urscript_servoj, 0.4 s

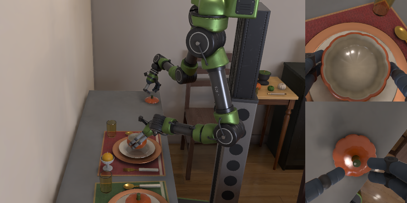R joints 59 13 79 34 -98 72, 365 -600 825, 0 -14 -99, -64 -76 11, 32, tips 0 -25 129, 12 24 131, -12 24 131. L joints -28 -28 111 48 -48 63, 362 20 835, 61 -20 -77, -31 -95 0, 96, tips 0 57 146, 12 -56 147, -12 -57 147. Torso joints 696. Base. Camera 147 1464 1768, 9 -89 -44, -99 -12 4
servoj([1.0349, 0.2311, 1.3705, 0.5897, -1.7099, 1.2535]) # right
rq_move(191) # right
set_thumb([0.000, -0.025, 0.129]) # right
set_index([0.012, 0.024, 0.131]) # right
set_middle([-0.012, 0.024, 0.131]) # right
servoj([-0.4854, -0.4955, 1.9300, 0.8351, -0.8365, 1.0976]) # left
rq_move(60) # left
set_thumb([0.000, 0.057, 0.146]) # left
set_index([0.012, -0.056, 0.147]) # left
set_middle([-0.012, -0.057, 0.147]) # left
set_torso([0.696])
set_base([0.000, 0.000, 0.0000])

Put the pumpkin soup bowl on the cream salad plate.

servoj([1.0361, 0.2434, 1.2582, 0.5843, -1.6286, 1.1978]) # right
rq_move(190) # right
set_thumb([0.000, -0.025, 0.130]) # right
servoj([-0.4830, -0.4806, 1.8598, 0.8752, -0.8018, 1.0382]) # left
rq_move(90) # left
set_thumb([0.000, 0.046, 0.147]) # left
set_index([0.012, -0.045, 0.148]) # left
set_middle([-0.012, -0.049, 0.148]) # left
set_base([0.000, 0.000, 0.0001])
